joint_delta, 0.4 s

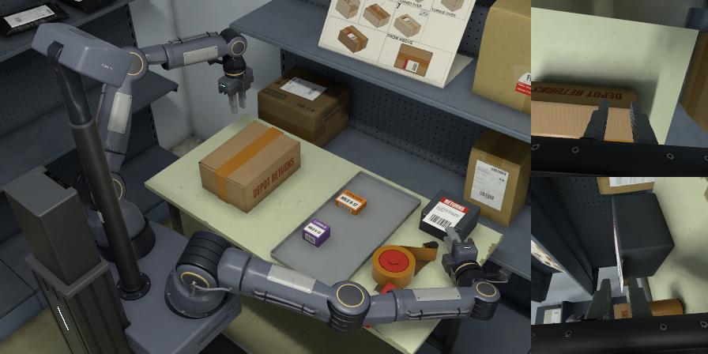R joints 68 79 83 25 -9 88 -6, 568 -567 82, 70 71 -9, -6 -7 -100, 22. L joints -1 42 18 61 -32 85 -68, 580 178 167, -1 0 -100, 100 3 -1, 28. Torso joints 360. Base. Camera -490 -941 1218, 54 52 -66, 66 -75 -5

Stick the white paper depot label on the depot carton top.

R494505496526501466501478 B500500500
